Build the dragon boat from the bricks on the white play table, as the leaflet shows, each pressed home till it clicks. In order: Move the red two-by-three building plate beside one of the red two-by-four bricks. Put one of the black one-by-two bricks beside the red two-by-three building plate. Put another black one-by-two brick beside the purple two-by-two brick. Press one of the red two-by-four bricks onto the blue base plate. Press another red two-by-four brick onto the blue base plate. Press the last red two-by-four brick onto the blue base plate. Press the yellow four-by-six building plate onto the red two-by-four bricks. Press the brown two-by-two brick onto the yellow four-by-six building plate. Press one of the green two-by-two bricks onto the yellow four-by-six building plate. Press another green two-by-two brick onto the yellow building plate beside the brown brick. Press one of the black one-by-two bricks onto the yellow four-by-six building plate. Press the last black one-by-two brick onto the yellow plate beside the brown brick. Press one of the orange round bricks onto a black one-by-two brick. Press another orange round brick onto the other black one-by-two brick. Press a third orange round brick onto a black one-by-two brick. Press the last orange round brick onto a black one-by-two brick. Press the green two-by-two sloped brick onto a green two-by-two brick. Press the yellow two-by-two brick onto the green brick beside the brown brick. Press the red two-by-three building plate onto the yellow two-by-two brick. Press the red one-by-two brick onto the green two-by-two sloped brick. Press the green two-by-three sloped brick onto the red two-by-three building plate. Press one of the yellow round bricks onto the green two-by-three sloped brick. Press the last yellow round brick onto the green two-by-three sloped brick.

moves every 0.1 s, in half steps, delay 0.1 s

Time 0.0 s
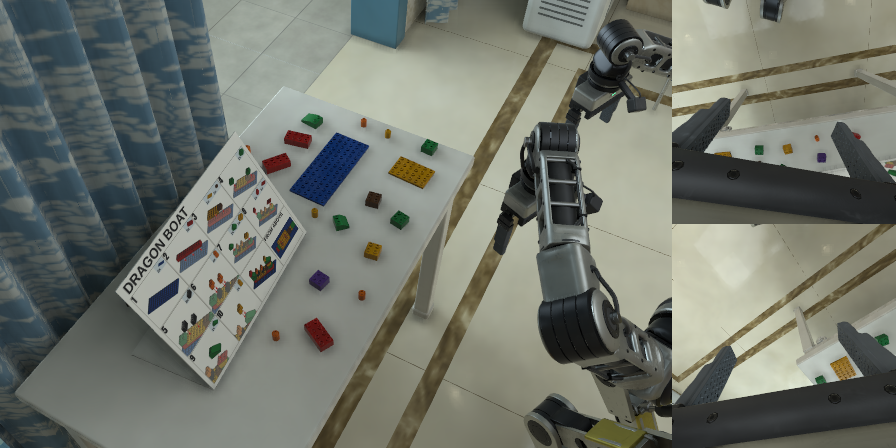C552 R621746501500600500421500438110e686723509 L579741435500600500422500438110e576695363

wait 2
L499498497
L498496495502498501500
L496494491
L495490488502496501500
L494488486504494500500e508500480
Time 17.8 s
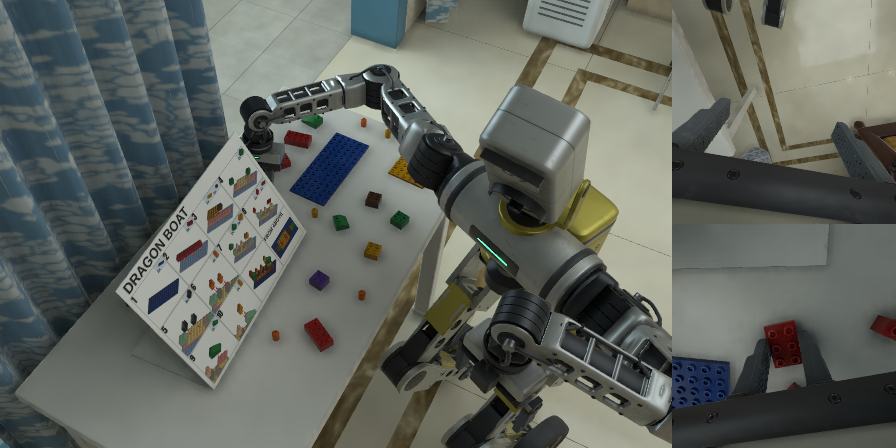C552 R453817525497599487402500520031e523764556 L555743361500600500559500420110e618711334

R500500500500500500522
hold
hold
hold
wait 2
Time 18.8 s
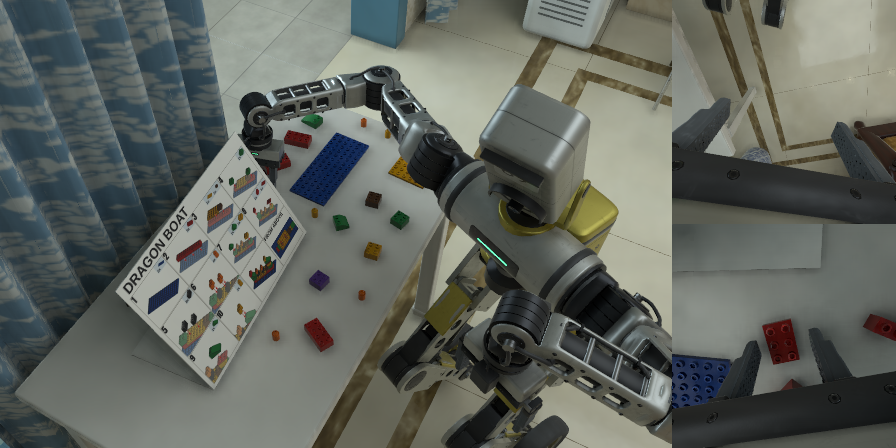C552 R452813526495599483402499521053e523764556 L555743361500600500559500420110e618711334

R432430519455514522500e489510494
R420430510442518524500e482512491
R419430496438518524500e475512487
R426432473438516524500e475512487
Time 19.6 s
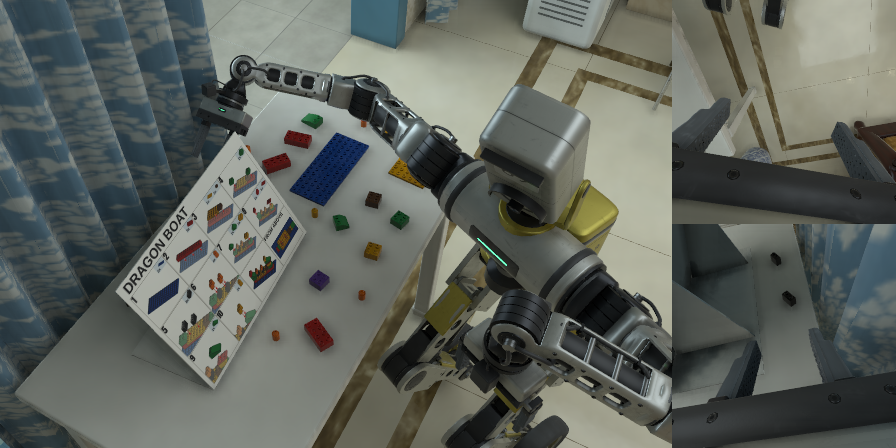C552 R423785517459550424411498546053e516771551 L555743361500600500559500420110e618711334

R483508471478504507500
R492512485489502503500
hold
hold
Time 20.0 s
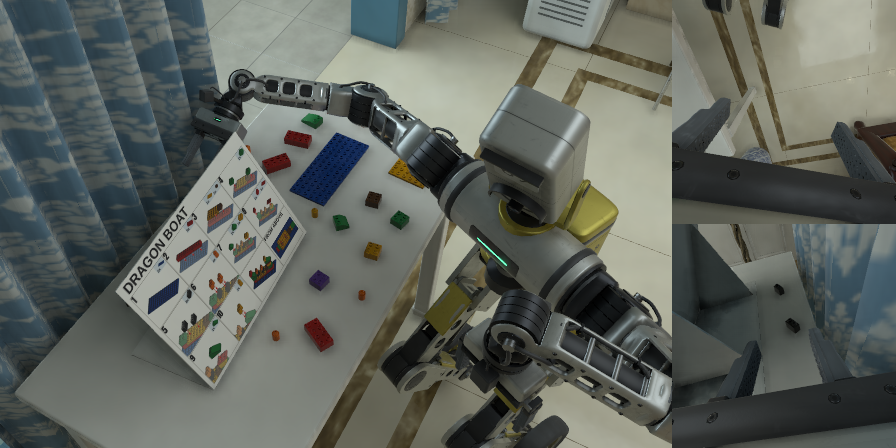C552 R421786513456540420412500548053e516773550 L555743361500600500559500420110e618711334

hold
R513514523
R524524533503500499500
R509514491507500495500e508504502
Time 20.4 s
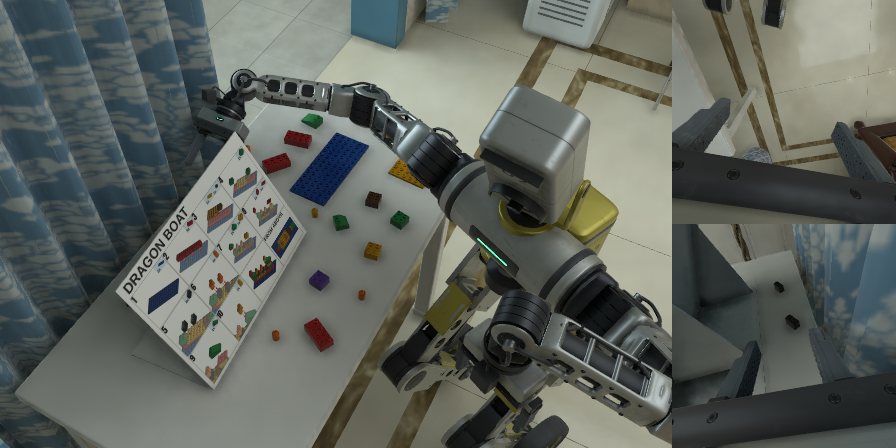C552 R423789517456541420412500548053e519775551 L555743361500600500559500420110e618711334

R485494434514500491500e483482498
R462490404518502491500
R448502401519502490500
R437524409519504490500e426402477
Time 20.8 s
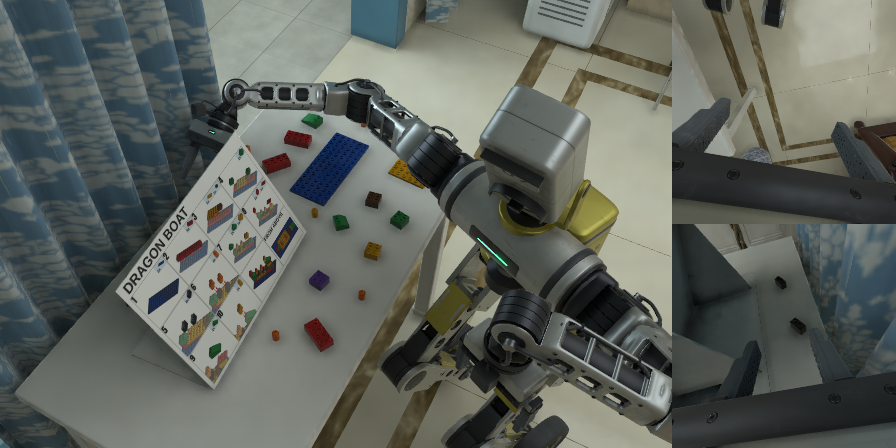C552 R418788502458551425412500548053e514770550 L555743361500600500559500420110e618711334

R435544421519504490500e417392459
R445566440515502492500e421418448
R457572462509502496500e438460445 Le498502499
R473568482506502497500e460492464
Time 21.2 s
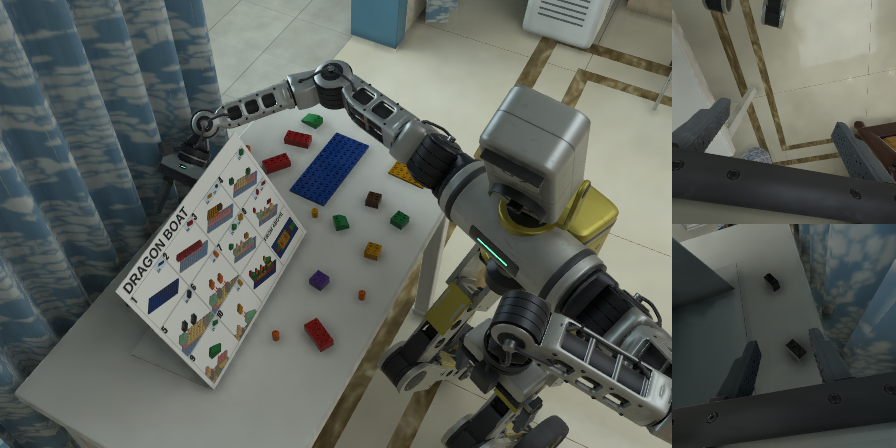C552 R405800486461563433413500550053e495749540 L555743361500600500559500420110e618712334

R485562490e474504473
R493536496e488506489
hold
hold
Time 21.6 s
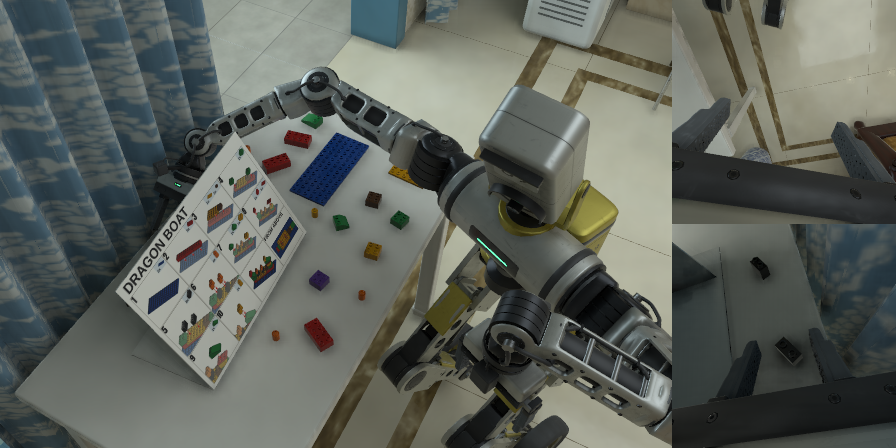C552 R403808484462564434413500550053e491750536 L555743361500600500559500420110e618712334

R500500500
R500504500
R497516496
R495528493
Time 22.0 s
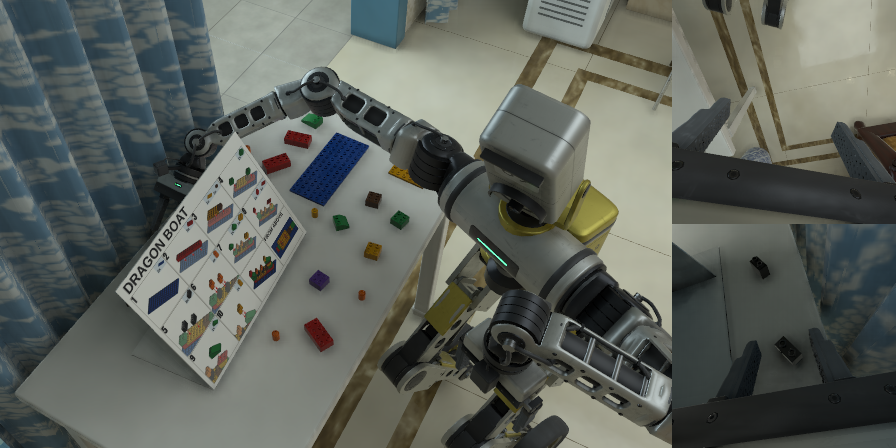C552 R403809484462564434413500550053e491750535 L555743361500600500559500420110e618712334

R493532492500502500500
R497528494
R497518496
R498508499
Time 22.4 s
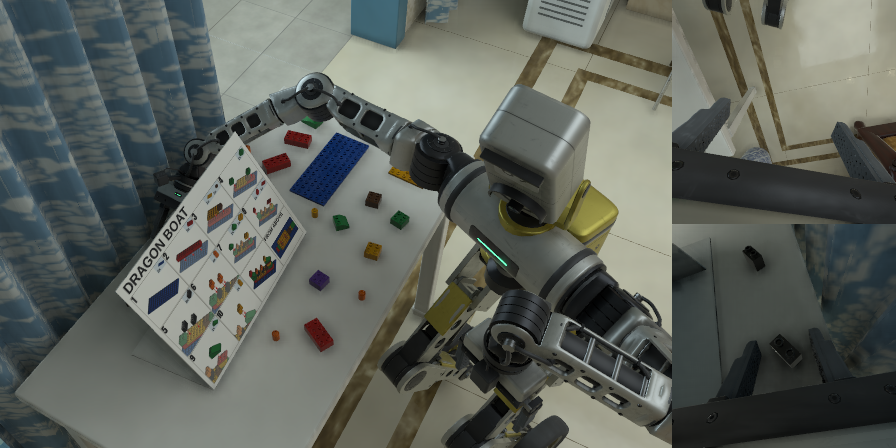C552 R402815483461564434414500551053e489751533 L555743361500600500559500420110e618712334

R500504500
hold
hold
hold
R500498500500500500460
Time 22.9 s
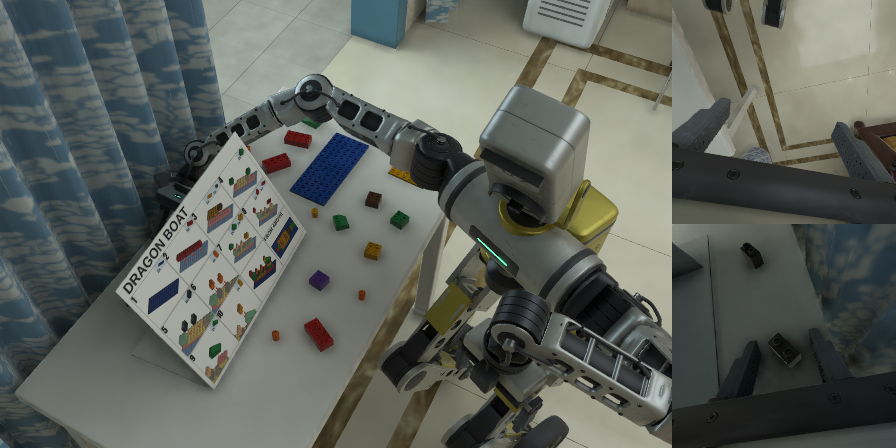C552 R402816483461564434414500551053e488751532 L555743361500600500559500420110e618712334

R500500500500500500460
R500500500500500500465
hold
hold
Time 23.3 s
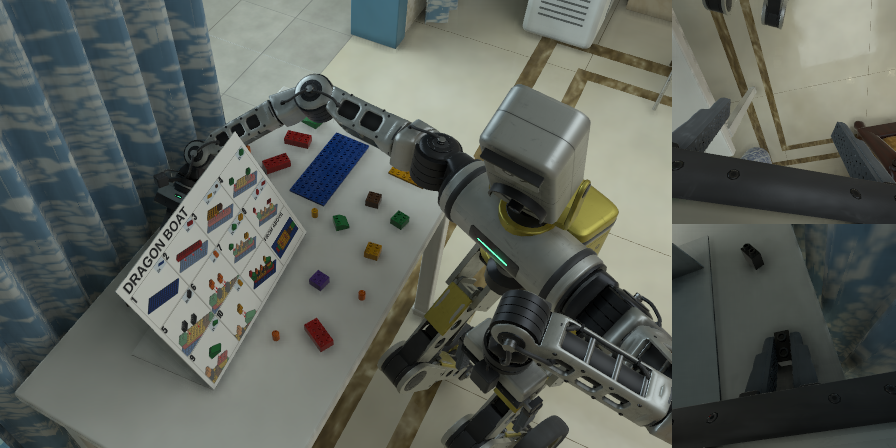C552 R402815483461564434414500551015e488751532 L555743361500600500559500420110e618712334

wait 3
R507474508
R516448522
R535446550
R553462575
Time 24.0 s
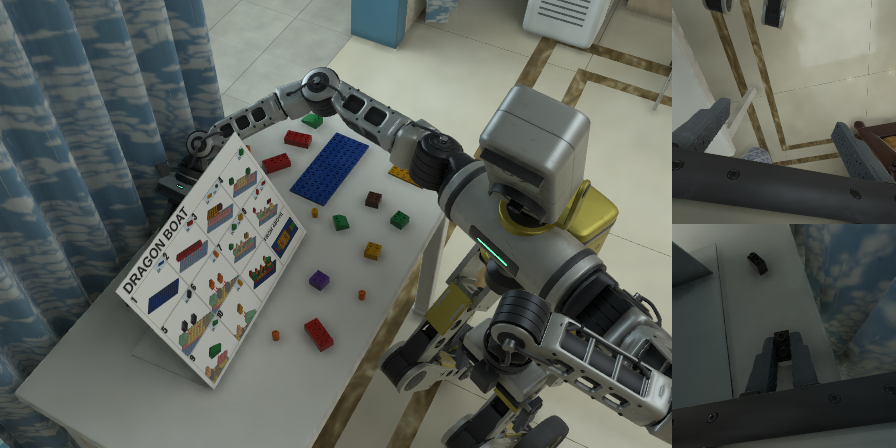C552 R406807488461565434414500551015e495751540 L555743361500600500559500420110e618712334

R567476593
R573486599
R574496601
R574504601
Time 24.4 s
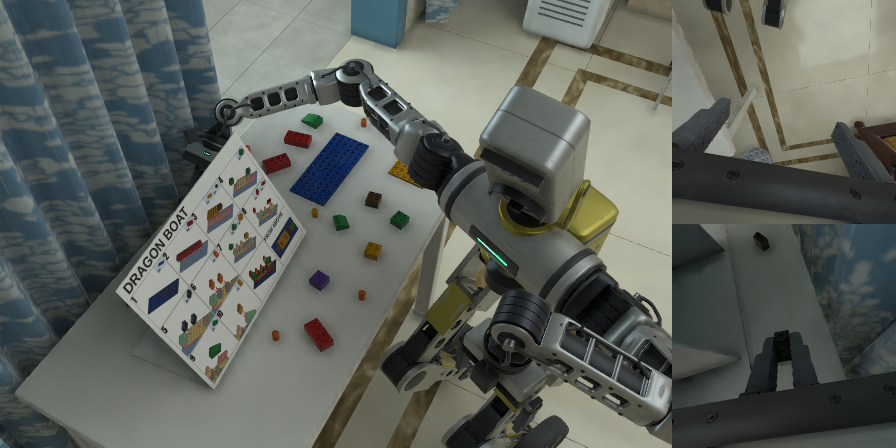C552 R419804506460564434414500551015e509756550 L555743361500600500559500420110e618712334

R574512601
R571520598
R561528586
R550534569
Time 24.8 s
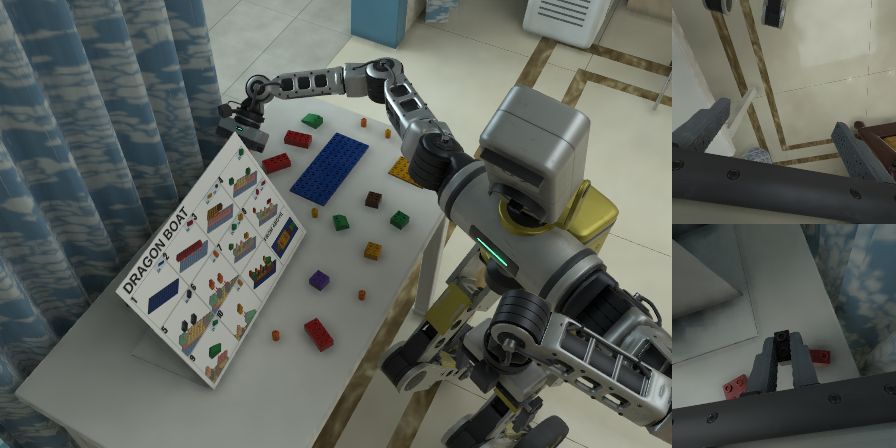C552 R436808530461564434414500551015e528761558 L555743361500600500559500420110e618712334

R533540544
R517540524
R506526510
hold
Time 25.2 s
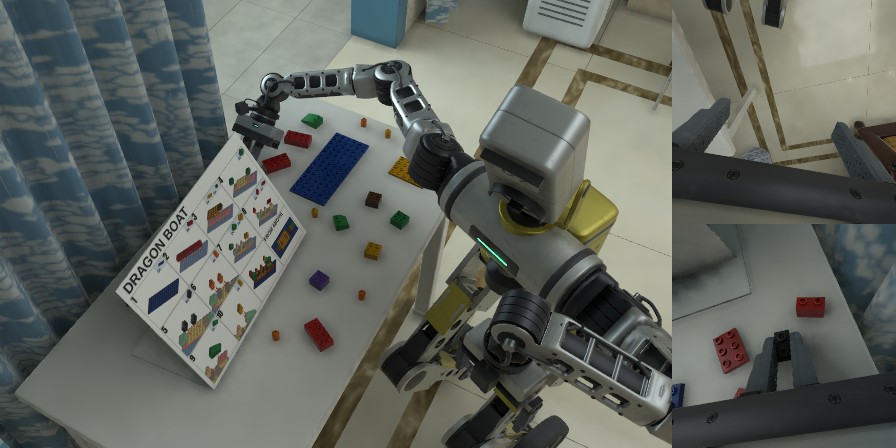C552 R441815536461564434414500551015e531763558 L555743361500600500559500420110e618712334

hold
hold
R500500500500500500515
R500500500500500500510
hold
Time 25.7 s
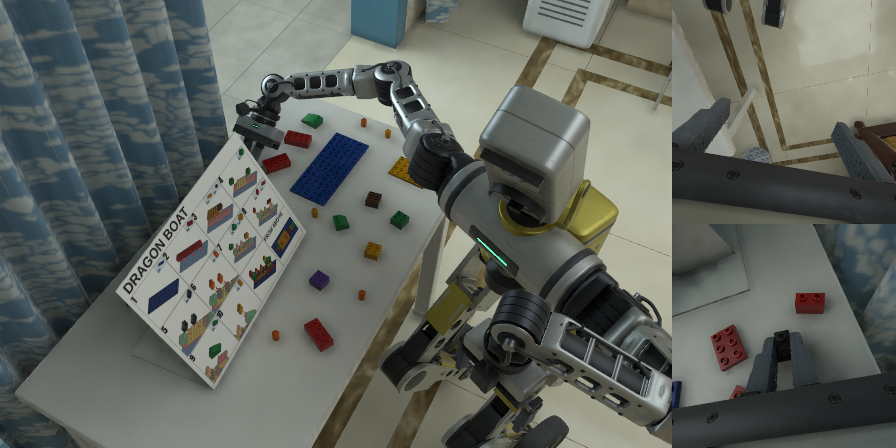C552 R441815537461564434414500551028e531763558 L555743361500600500559500420110e618712334

hold
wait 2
Re495488502
Re492478503
R500486500
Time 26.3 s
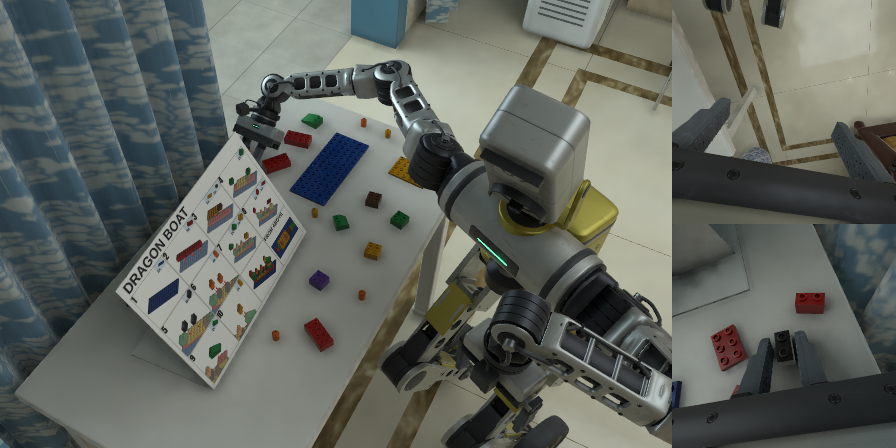C552 R441815537461564434414500551025e530761558 L555743361500600500559500420110e618712334

R500458500
R510434494503500499500
R532420481507500495500
R555416468514500491500
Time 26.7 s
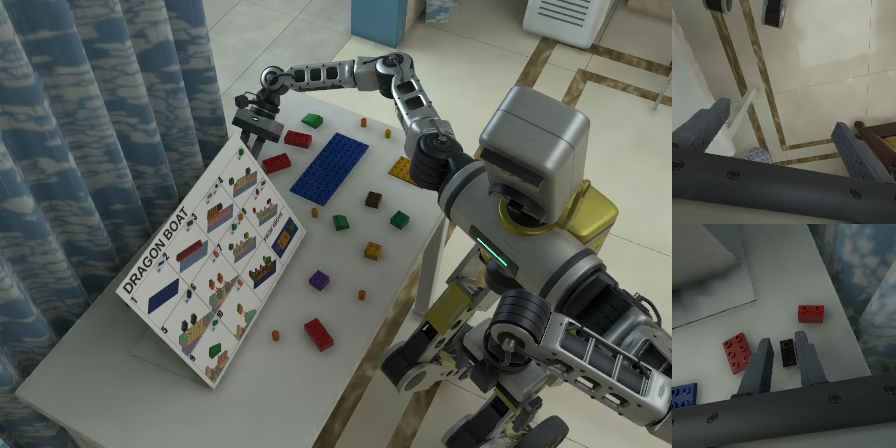C552 R442807536461565435414500551025e533757559 L555743361500600500559500420110e618712334

R571422458516498490500
R579430448520498488500
R582436441523500485500e562460498
R580440433523500485500
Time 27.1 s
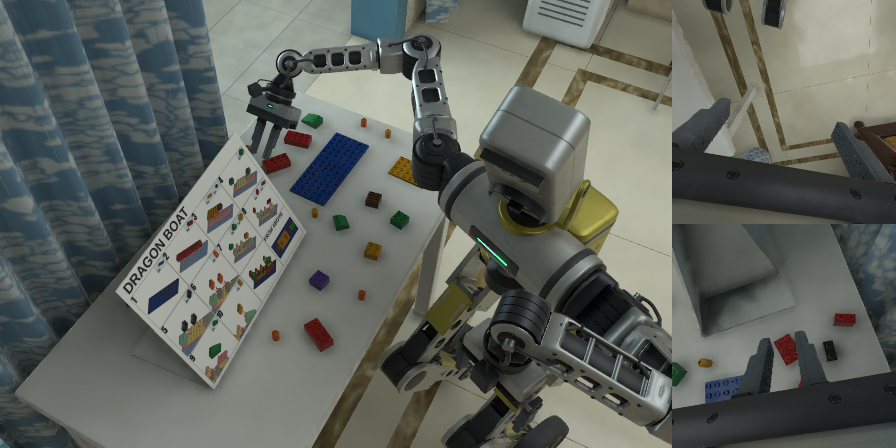C552 R458788526468577445414500551025e550744561 L555743361500600500559500420110e618712334

R574442426524500483500
R560446419527498483500
R542448414527498483500
R525452409525500482500e431440485
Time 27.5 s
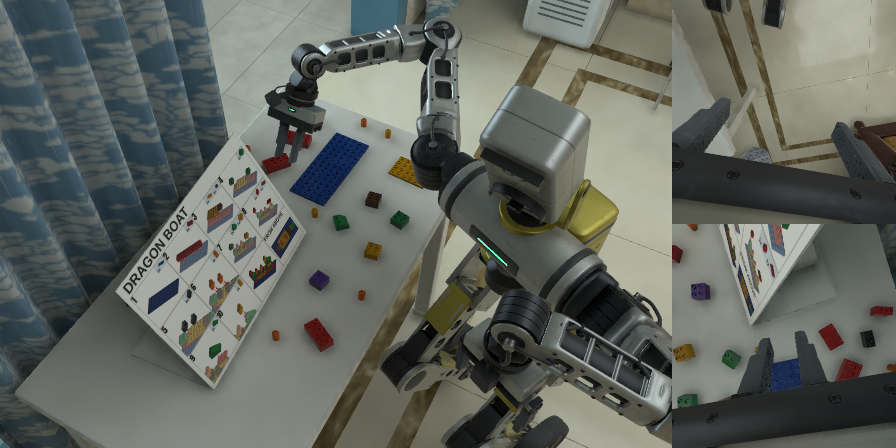C552 R472777512476589460414499551025e552735559 L555743361500600500559500420110e618711334

R507458409524500483500e401446478
R492464410522500484500e380464471
R485472425518500487500
R481480441514500491500
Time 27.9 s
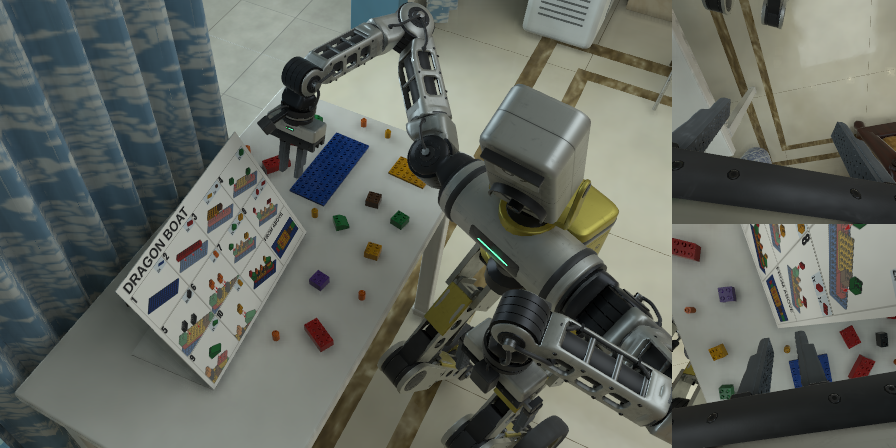C552 R474767490488597481414500551025e526723552 L555743361500600500559500420110e618712334

R479484449511500492500
R480486451511500492500
R478488450511500492500e452448446
R476490447513500493500e466424431
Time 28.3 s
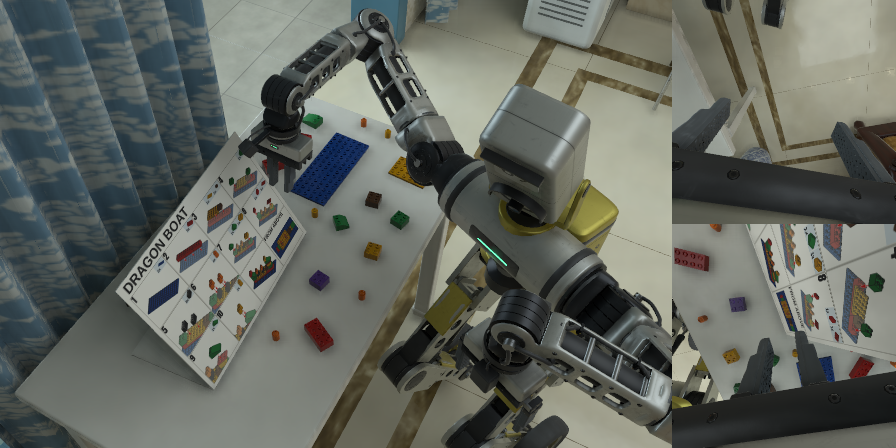C552 R470764479495599491414500551025e511717542 L555743361500600500559500420110e618711334

R475492444513498493500e467430424
R479508453509498496500
R484520469506498497500
R490516484
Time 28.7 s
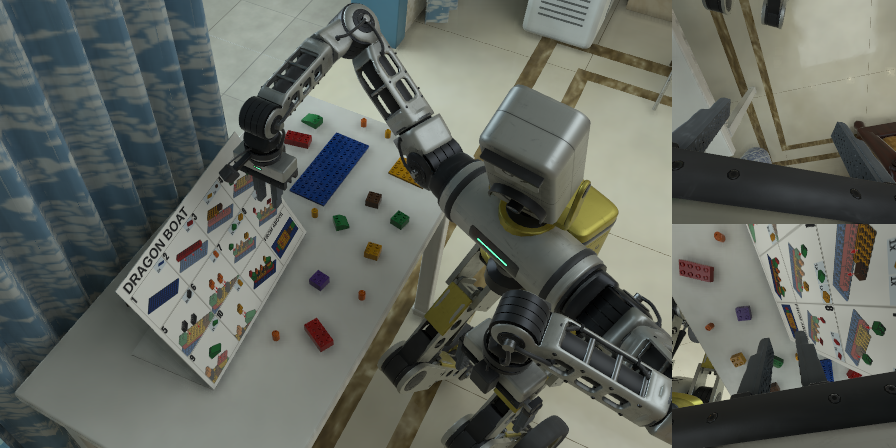C552 R465764469500600500414500551025e504706529 L555743361500600500559500420110e618712334

R497506494
hold
hold
hold
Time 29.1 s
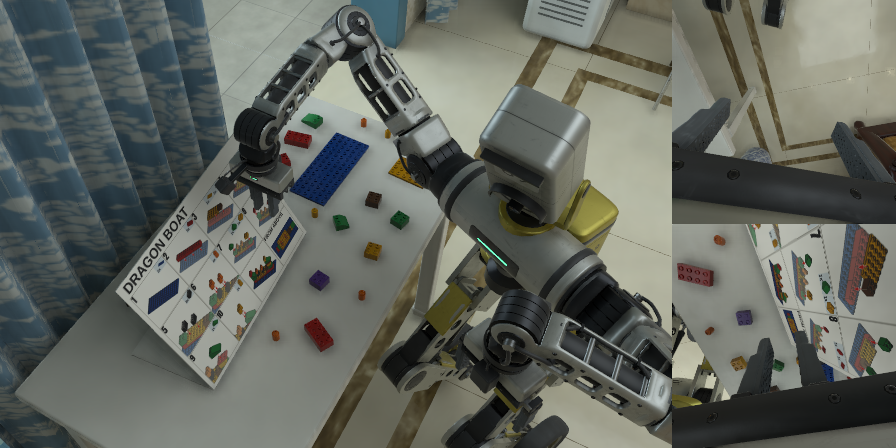C552 R464765468500600500413500550025e504706528 L555743361500600500559500419110e618712334

B500500507
B499500522
R499500497 B498500539
L503500499 B497500552
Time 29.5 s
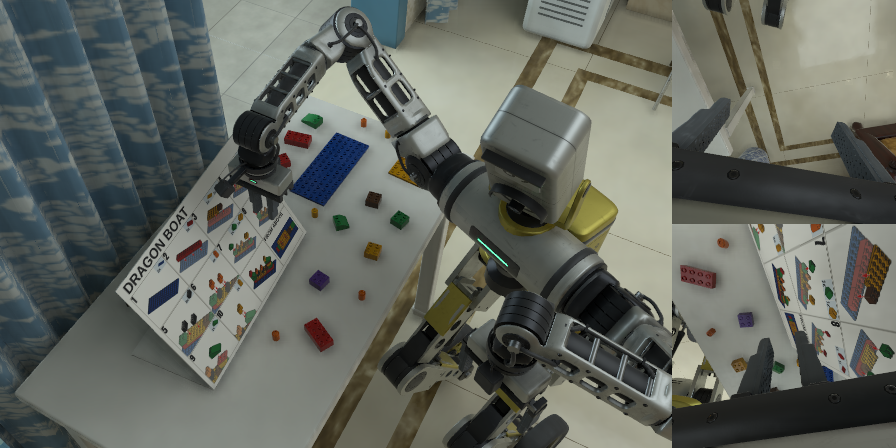C552 R464766462500600500411500546025e500706522 L559743360500600500563500422110e625712336

B497500562
B497500567
R501500498 B497500568
B497500564
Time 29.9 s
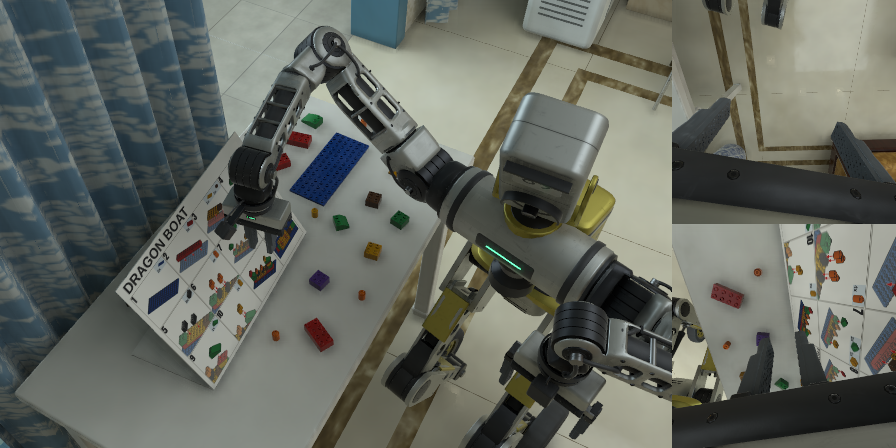C552 R464766442500600500405500531025e491706509 L576743357500600500575500433110e642712343

B497499555
R499500502 B498499543
B499500528
B501500512
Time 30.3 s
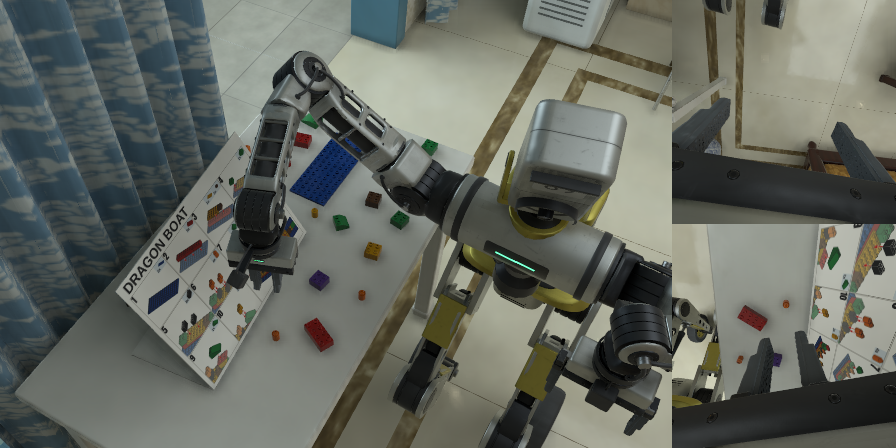C552 R468765420500600500401500514025e482706490 L593743357500600500585500448110e662712355

R499500502 L498500499 B508500505
B520500508
B534501516
R499502497 B546501523
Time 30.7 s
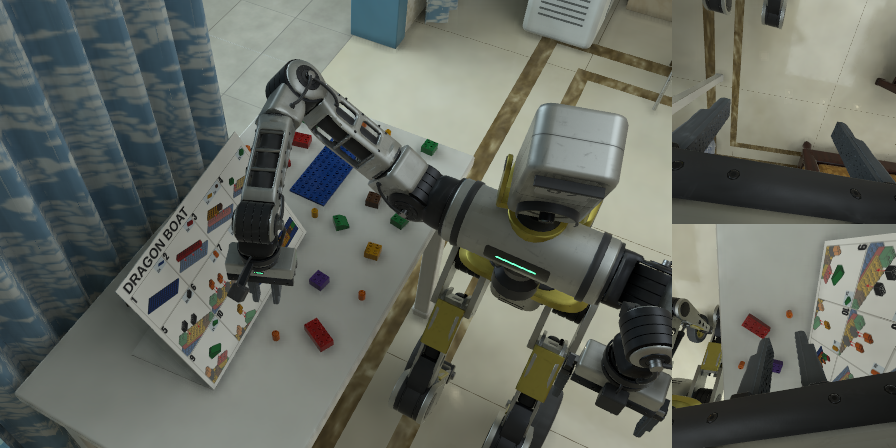C552 R466765413500600500401500511025e477706480 L593743352500600500587500450110e661712350

R499502497 B555501527
B560502529
B560502529
B555502528
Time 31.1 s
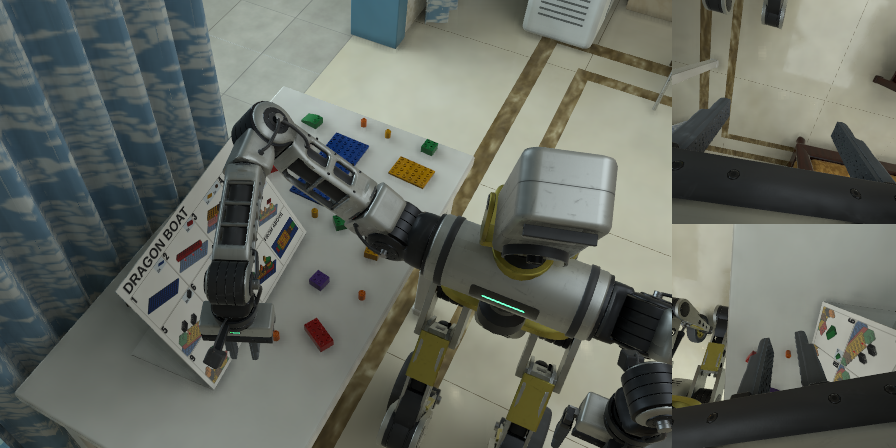C552 R459766385500600500400500504025e466706457 L590743334500600500590500457110e658712339

B548501524
B538500519
B525500512
B510500505
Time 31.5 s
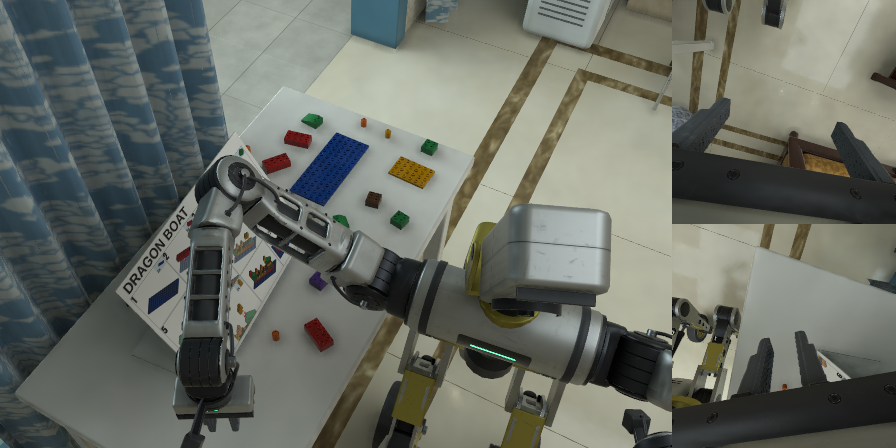C552 R454766354500600500400500496025e455706425 L588743313500600500593500464110e655712323

B501500498
B499500492
R499500502 B500500487
B501500481
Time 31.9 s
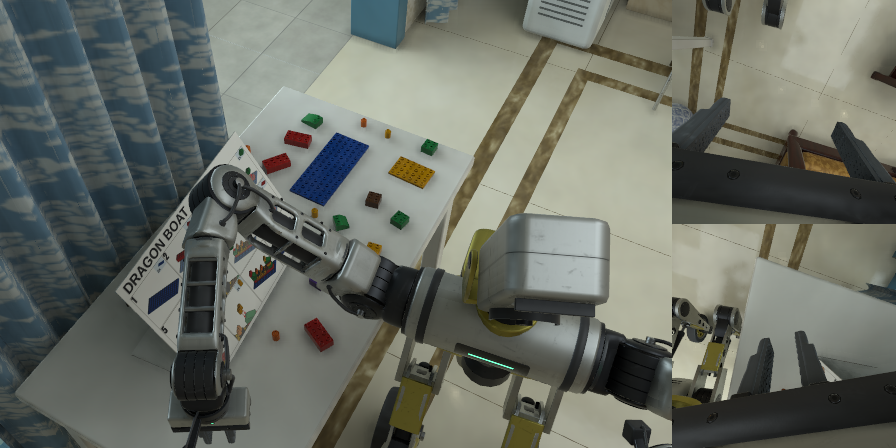C552 R453766355500600500400500497025e455706428 L587743313500600500593500463110e654712321

B502500475
B503500470
R500500500500502500500 L498500499 B503500465
B503500460
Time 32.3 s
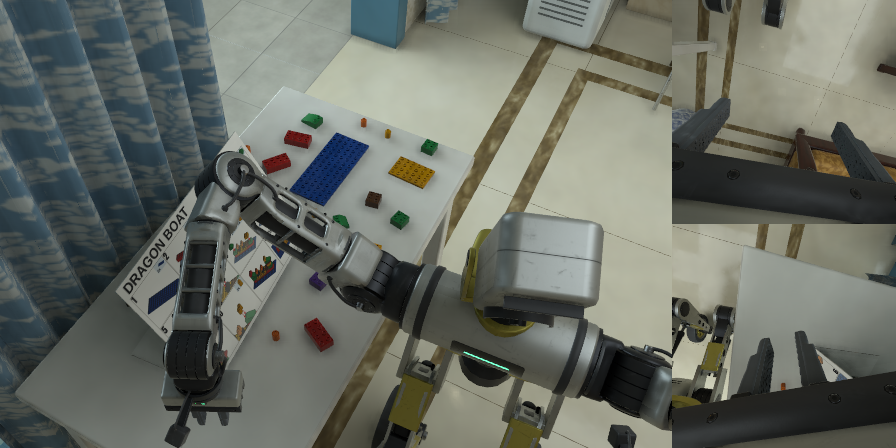C552 R449766364500600500400500505025e457706437 L579743311500600500590500456110e645712313

B503500454
B503500449
R499500502 B504500445
B504500441
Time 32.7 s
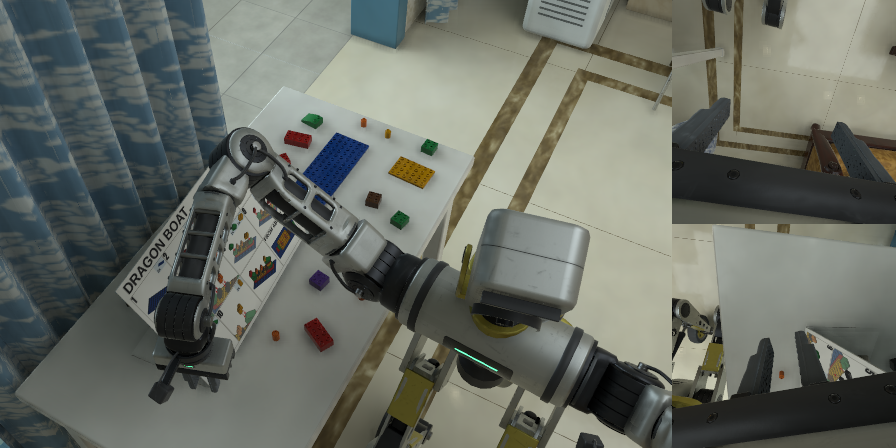C552 R444766378500600500402500518025e461706448 L566743309500600500583500445110e635712305

B504500437
L499500502 B504500433
B505499429
B505499426
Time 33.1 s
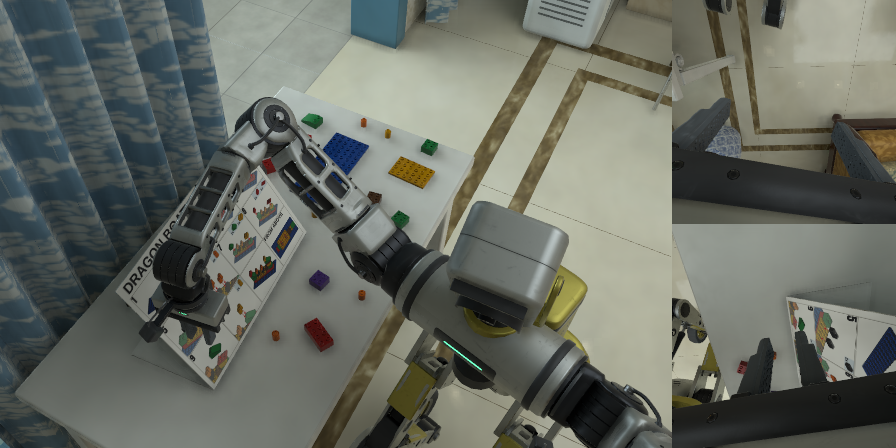C552 R441765401500600500407500536025e470706467 L548743310500600500571500430110e613712293

B505500424
L500500500 B505500422
B505500419
B505499417
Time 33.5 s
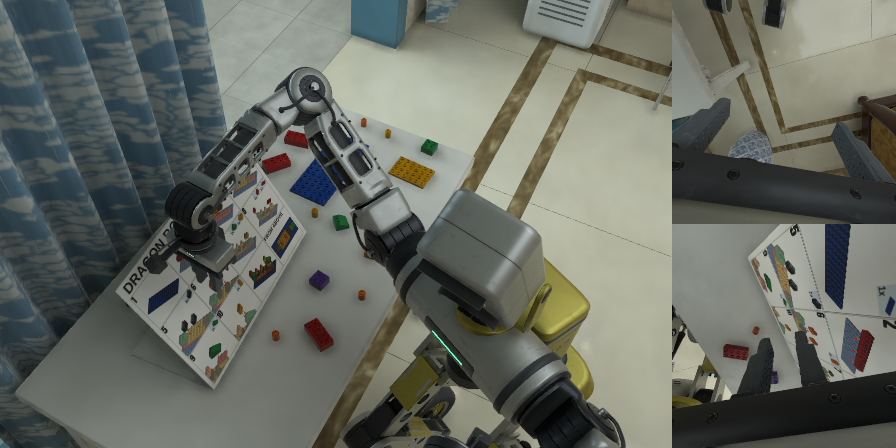C552 R443765432500600500420500559025e491706490 L522743317500600500551500414110e577711283

B505499416
R502500501 B506500415
B506500415
R500500500 B506500415
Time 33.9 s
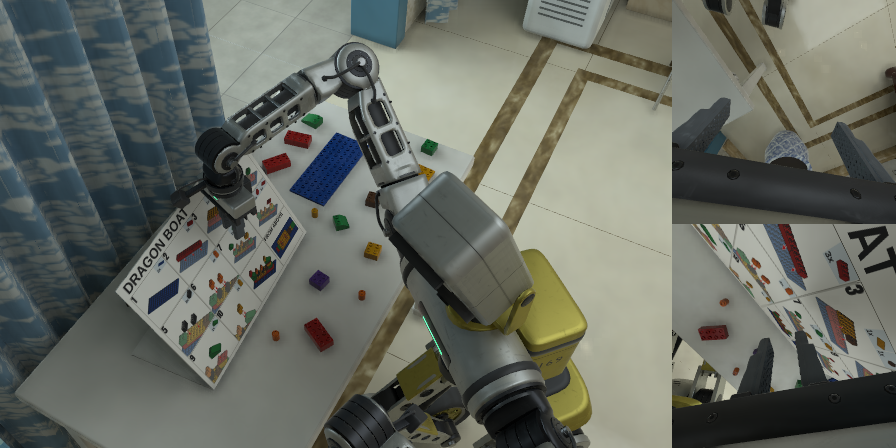C552 R453766462500600500437500578025e515706506 L500743330500600500527500404110e544711283

B505499415
B505499415
B505500416
B505500418
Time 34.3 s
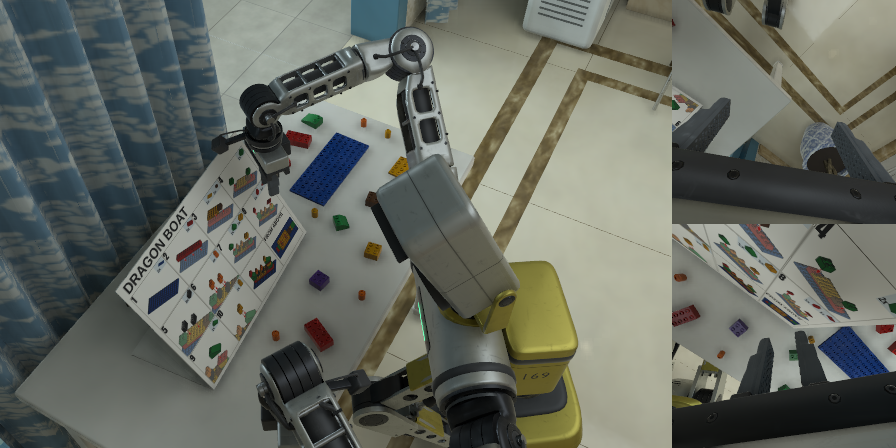C552 R470766488500600500460500591025e541706515 L482743349500600500501500400110e513711291

B505500420
B506499422
B505500424
B505500427
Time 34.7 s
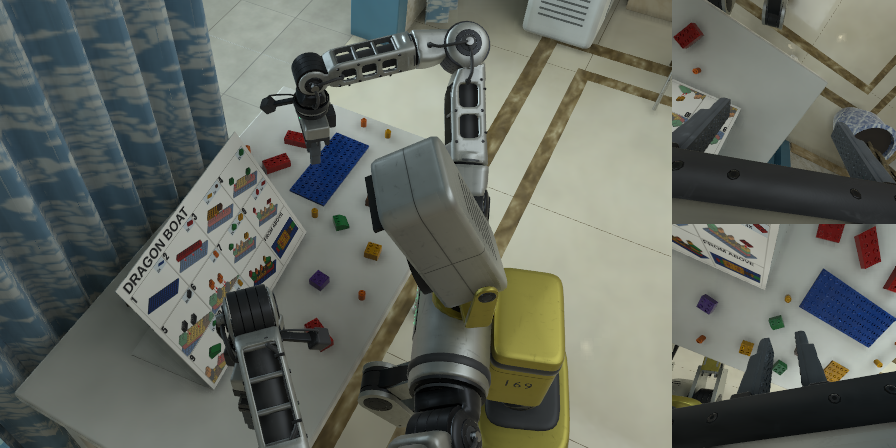C552 R489766506500600500480500598025e561706517 L471743367500600500480500402110e492711302

B504500431
B504499434
B504499438
B504500442
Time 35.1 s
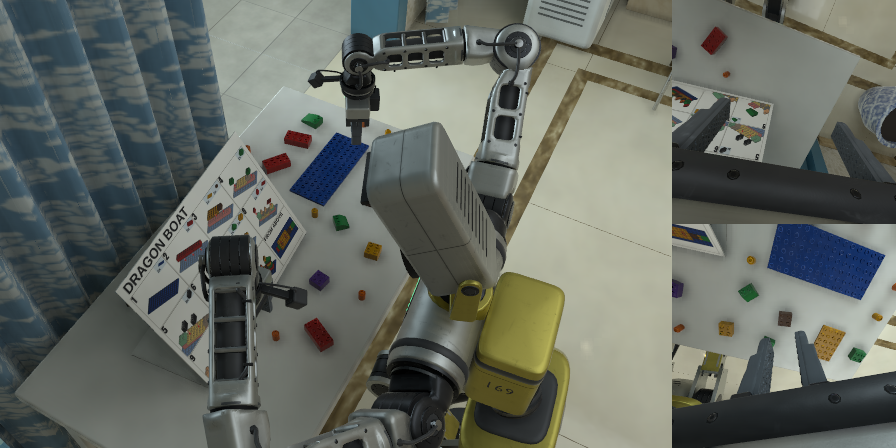C552 R514766520500600500504500600025e589706513 L464743389500600500457500409110e467711324

R498500499 B504500447
B503500451
B503500456
L501500498 B502500461
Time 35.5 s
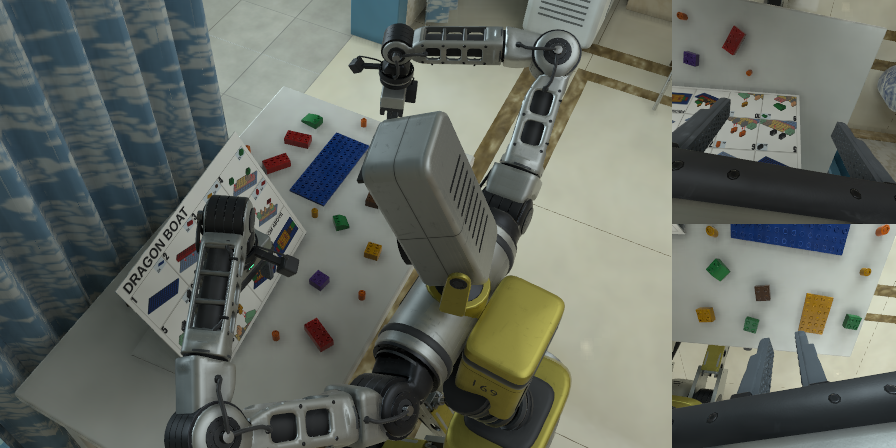C552 R530766526500600500518500598025e600706509 L462743403500600500445500416110e457711335

B502500466
B502500471
B502500477
R498500499 L498500499 B501500483
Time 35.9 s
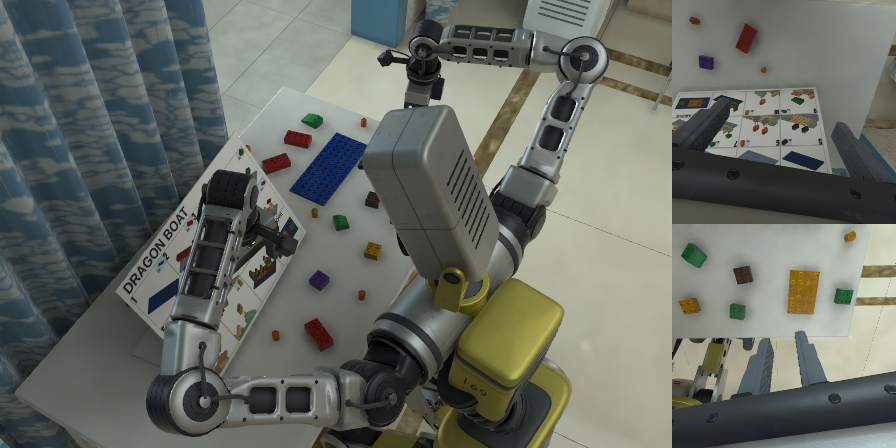C552 R543766528500600500528500596025e611706504 L462743414500600500436500423110e450712347

R498500499 B501500489
B500500494
hold
hold
